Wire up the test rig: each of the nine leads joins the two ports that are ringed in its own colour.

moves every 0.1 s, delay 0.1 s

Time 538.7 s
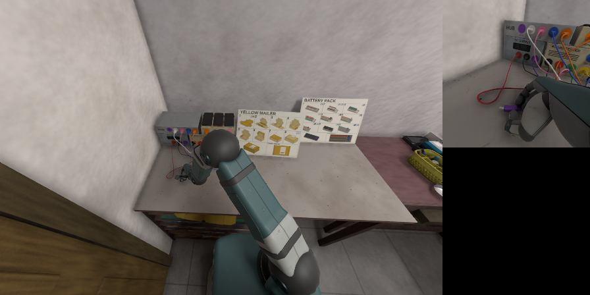C548 R442693366444583496494500600008t518530607i518563607m507543574e500571310

R500499500t500501500
hold
hold
R498500500
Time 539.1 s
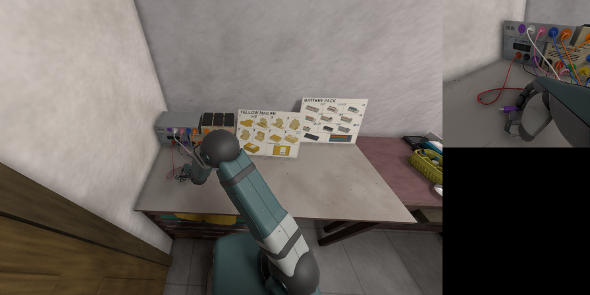C548 R442692366444583496494500600008t518530607i518563608m507543574e500571310

R495500499500499500500
R494501498t500505500i501495500
hold
R498501500i501495500
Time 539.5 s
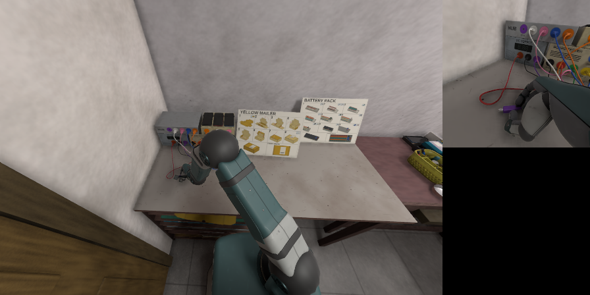C548 R440692365444583496493500600006t518531607i518562608m507543574e499571310

Ri500495500
Rt500504497i501494497m500500499
Rt501512493i502487492m500500497
Rt502519488i504482488
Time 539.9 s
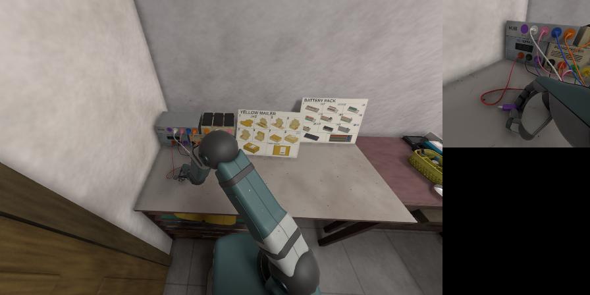C548 R440692365444583496493500600002t518534607i518558608m507543574e499571310

Rt502516491i503484490m500500497
Rt501512493i501487492m500500497
Rt501513493m500500497
Rt501507497i501494498m500500497
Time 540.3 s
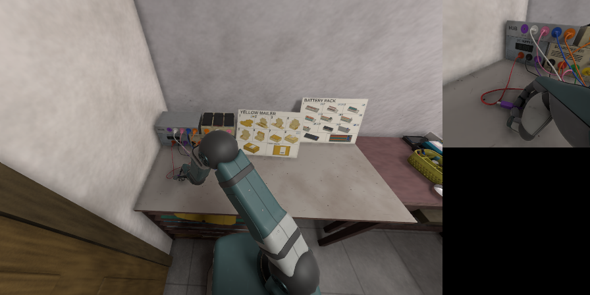C548 R440693365444583496493500600000t518540603i520550604m507543570e499572310

R500500500t501504499i501497500m500500497
Ri501496499m500500497
Rt501506497i501495498m500500497
Rm500500497
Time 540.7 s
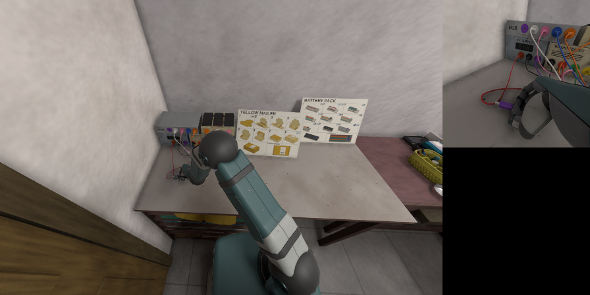C548 R440693365444583496493500600000t518540605i520550606m507543566e499572310

Ri500495498m500501498
R501500500i499494498
R502500499501498497500t500507497m500502499
R503499498502494493500t501507497i500494497
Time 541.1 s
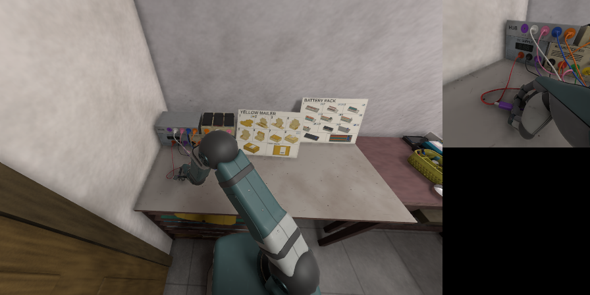C548 R440693365444583496493500600000t518540605i521550606m507544563e499572310

R505499496504489488500t502509495i502492495
R506499495506484484500t502512494i502490494
R507499494507481482500t502509496i502493496
R507499493506480481500
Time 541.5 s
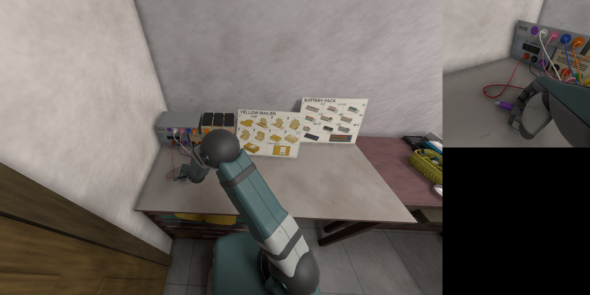C548 R442693364458591494479497598000t517539606i519551607m507545563e500569309

R507498493506480481500
R507499494505480483500i502492495
R506499495504484487500
R504500497503490492500
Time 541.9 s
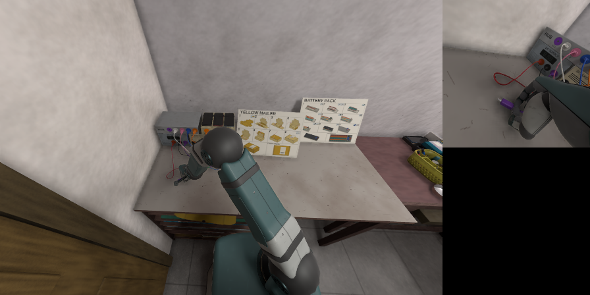C548 R446693362482598493455498589000t517540606i519551608m507545563e501566307

R502500498501495496500t502504497i501498497m500500502
Rt501496500i499508500m500498507
Rt500490501i498514500m500497508
R500500500t501488502i498514501m499499508
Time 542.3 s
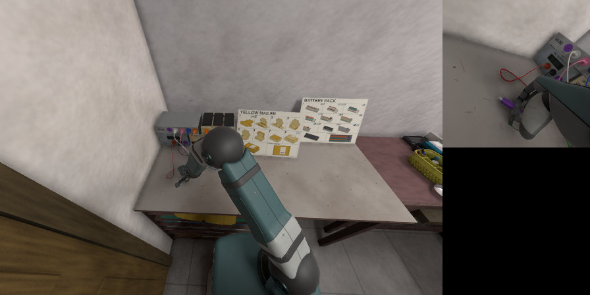C548 R447692361493600495443500582000t517539605i519553607m507545565e501566306

Rt500490502i498510500m499499504
Rt500496500i499504500m500501504
hold
Ri500499500
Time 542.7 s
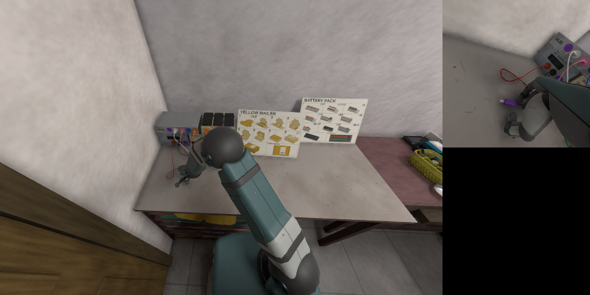C548 R447692361493600495443500582012t517528607i517566608m506543572e501566306

R500499500
hold
R500499500
R500498500
